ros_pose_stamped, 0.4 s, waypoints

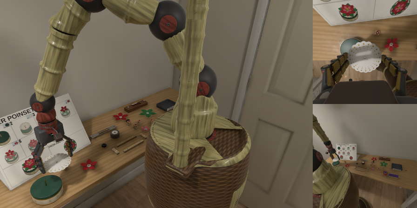R 472 314 942, -1 -1 -100, -11 -99 1, 110. Camera -257 674 1612, 50 -73 -47, -81 -58 4
pose: {position: {x: 0.4716, y: 0.3141, z: 0.9420}, orientation: {x: 0.998, y: -0.055, z: -0.003, w: 0.004}}
gripper: {position: 0.1097}

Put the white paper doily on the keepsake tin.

pose: {position: {x: 0.4786, y: 0.3672, z: 0.9106}, orientation: {x: 1.000, y: -0.022, z: -0.002, w: -0.003}}
gripper: {position: 0.1000}
